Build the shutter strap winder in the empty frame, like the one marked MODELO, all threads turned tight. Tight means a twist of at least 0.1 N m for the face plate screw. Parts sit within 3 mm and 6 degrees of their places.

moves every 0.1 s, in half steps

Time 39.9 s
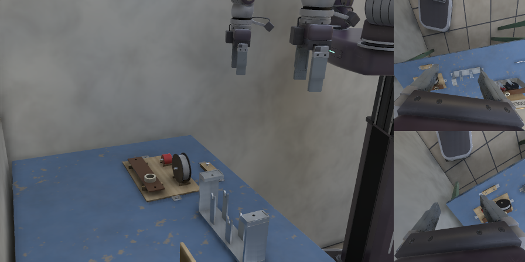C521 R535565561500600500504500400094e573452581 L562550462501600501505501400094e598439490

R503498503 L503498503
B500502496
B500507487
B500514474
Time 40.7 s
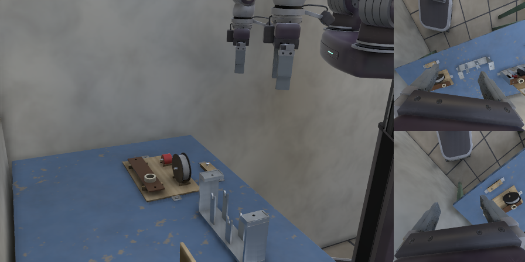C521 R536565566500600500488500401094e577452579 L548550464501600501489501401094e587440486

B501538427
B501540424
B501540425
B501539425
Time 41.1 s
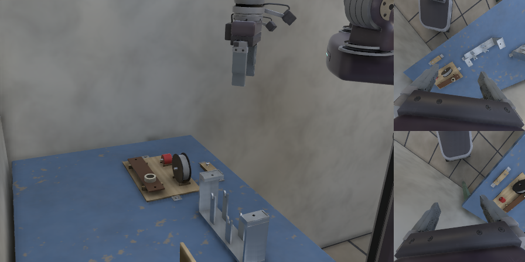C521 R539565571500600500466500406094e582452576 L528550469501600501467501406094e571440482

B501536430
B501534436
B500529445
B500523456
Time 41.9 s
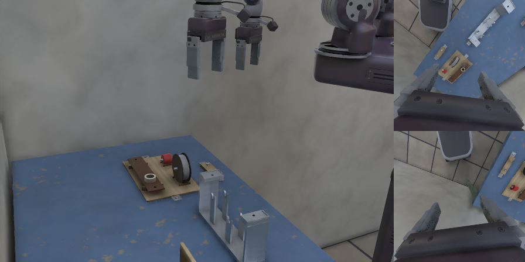C521 R545565577501600500443501418094e587452570 L507550482501600500444501417094e552439483

hold
hold
hold
hold
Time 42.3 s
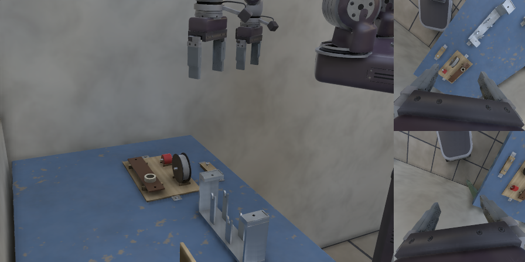C521 R545565577501600500443501418094e587452570 L508550482501600500444501417094e552439483

hold
hold
hold
R503502500 L504500502
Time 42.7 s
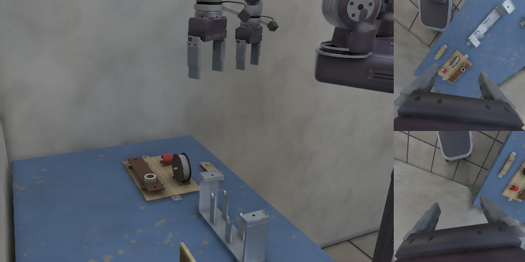C521 R545565577500600500443501418094e587452570 L508550482501600500444501417094e552439483

R503510500e500512500 L503510500e499512499
R503522500e500524500 L501522499e500526500
R503532500e500536500 L503534500e500536500
R503542500e497542500 L504542502e497542500
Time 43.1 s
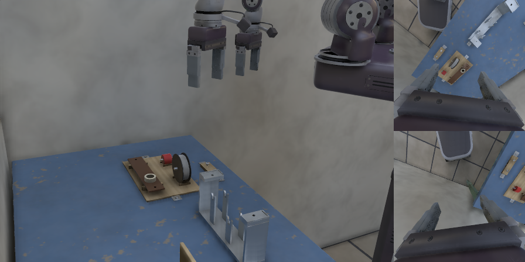C521 R545570577501600500443501418094e587457570 L507555481501600500444501417094e552444483

R503550500e496548501 L504548502e494546500
R504548502e496548501 L503546500e494546500
R503542500e499544501 L503542500e497542500
R503538500e500540500 L503538500e500540500
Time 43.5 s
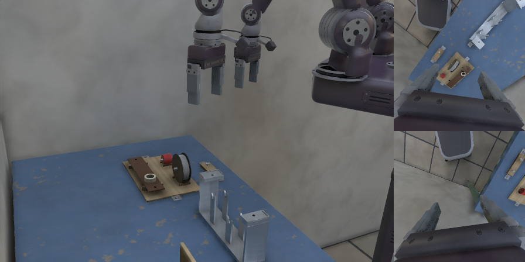C521 R545581577501600500443501418094e586467570 L508567482501600500444501417094e551454483

R503540500e500542500 L503538500e500542500
R504540502e500542500 L503540500e500542500
R503538500e500540500 L503538500e500542500
R501538501e500540500 L501538501e500540500
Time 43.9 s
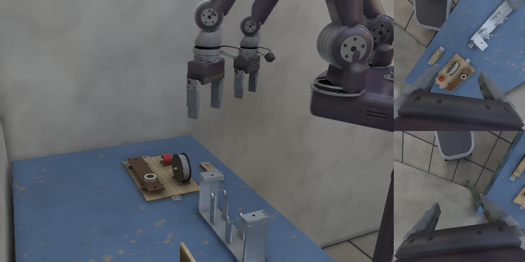C521 R545590577500600500443501418094e586476570 L507575481501600500444501417094e551463483

R503540500e500542500 L503538500e500540500
R503540500e500542500 L504538502e500542500
R503536500e500540500 L504536502e501540501
R504538502e500540500 L503538500e500540500
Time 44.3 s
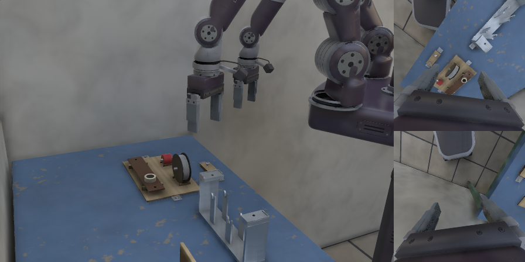C521 R545599577501600500443501418094e586485570 L508584482501600500444501417094e551472483

R503538500e500540500 L503538500e500542500
R503540500e500542500 L503538500e500542500
R503538500e500542500 L503538500e500542500
R501530501e504536499 L503532500e503538500
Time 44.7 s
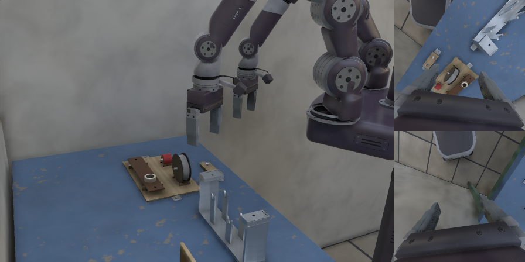C521 R545608577501600500443501418094e586493570 L508593481501600500444501417094e551481483

R503520500e507528499 L503520500e507530502
R503510500 L504508502e506516500
hold
hold
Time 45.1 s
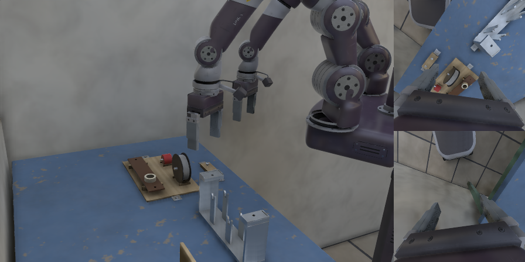C521 R545609577500600500443501418094e587497570 L508595482501600500444501417094e553484483

hold
hold
L494502511500480500500
L486506526500456500493
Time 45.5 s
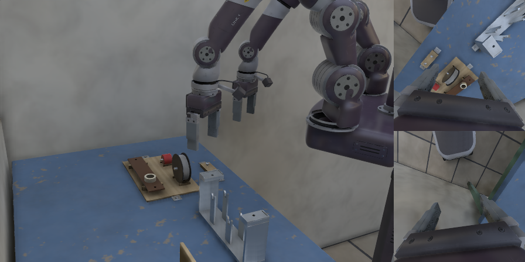C521 R545610577500600500443501418094e587497570 L507595483501600500453501412092e552485483

L479508539500436500500
L473510544500424503496
L471512549500420503500
L471512549501418501496
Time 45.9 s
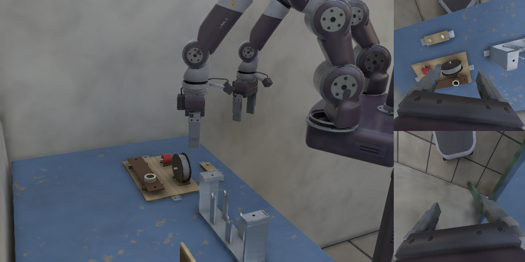C521 R545610577501600500443501418094e587497570 L500598493501600500507500400079e547488488

L473510547501418501500
L473510547501418501496
L471512549501416501500
L471512549501418501496
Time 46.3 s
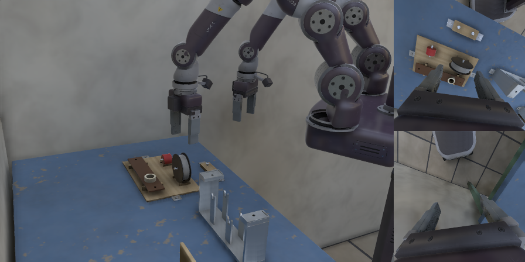C521 R545610577500600500443501418094e587497570 L494601503501600500564499423071e541492493

L473512547501418501500
L473512547501416501496
L471512549501416501500
L471514549501418501496
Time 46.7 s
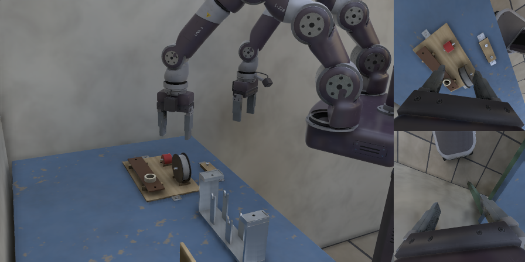C521 R545610577500600500443501418094e587497570 L487604513501600500597499475063e536498499

L473518547501418501500
L473522547500420503500
L476536542500430503500
L482550533503442503500
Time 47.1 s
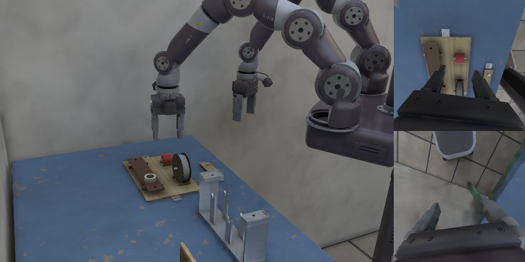C521 R545610577500600500443501418094e587497570 L481611523501600499595500530063e530506505

L489552521503464503500
R503498500 L497542508501484501500
L501522501
hold
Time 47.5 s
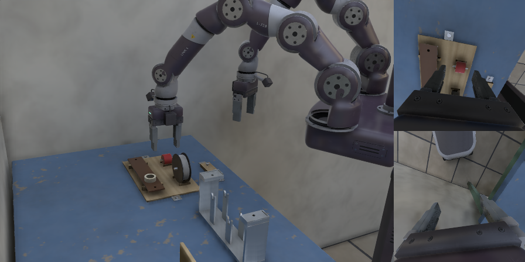C521 R545610577501600500443501418094e587497570 L480619525500600500591500541063e526512507

hold
hold
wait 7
L504496499
hold
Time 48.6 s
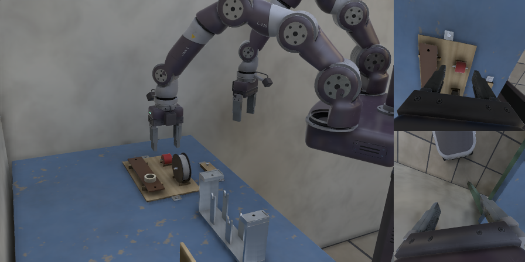C521 R545610577501600500443501418094e587497570 L480619524500600500591500541063e526512507

hold
hold
L506514500500502500500
L508532500500504500500
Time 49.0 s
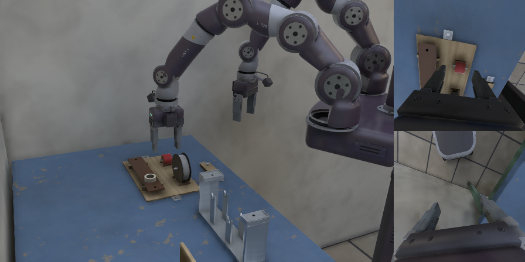C521 R545610577501600500443501418094e587497570 L481621524500600500592500540063e526512507

L508536500
L506534500500502500500
L503530500
L503526500
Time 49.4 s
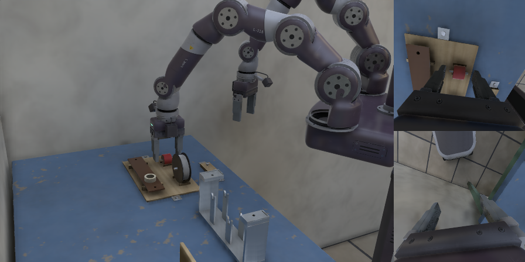C521 R545610577501600500443501418094e587497570 L481628524500600500592500539063e524518508

L503514500
hold
hold
L503496500499500501473
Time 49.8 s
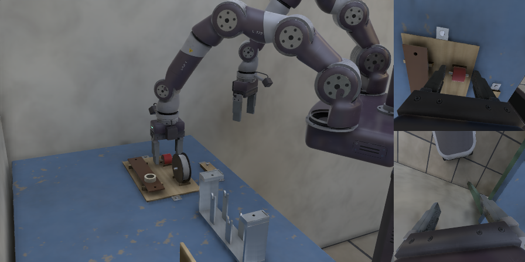C521 R545610577501600500443501418094e587497570 L481630524500600500592500539063e523519508

hold
hold
hold
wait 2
L503476500500500500490
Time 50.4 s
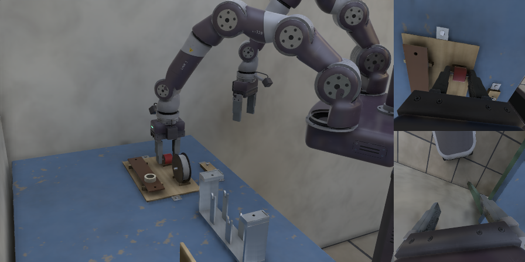C521 R545610577501600500443501418094e587497570 L481629524500600499592500539043e523519509

L503452500
L506426495
L510408485
L520406462
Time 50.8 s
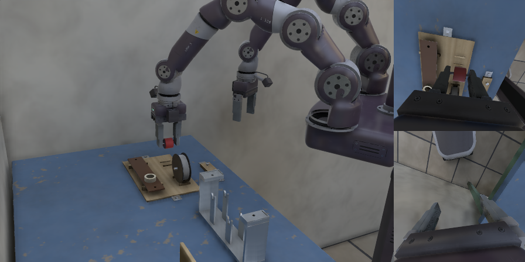C521 R545610577501600500443501418094e587497570 L482613522499600500592501539043e529509506

L530420442
L538442423
L544462409
L549476403
